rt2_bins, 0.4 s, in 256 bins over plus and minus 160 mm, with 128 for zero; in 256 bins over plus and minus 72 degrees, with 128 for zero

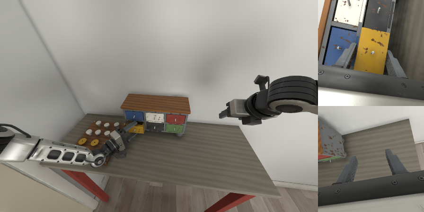R 472 -216 236, 56 2 -83, 5 -100 0, 62. L 482 199 79, 85 -52 2, 3 1 -100, 63. Base. Camera 125 14 527, 78 12 -62, 16 -99 0

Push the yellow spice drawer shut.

0 128 128 128 128 128 128 110 112 127 128 128 128 128 110 128 128 128
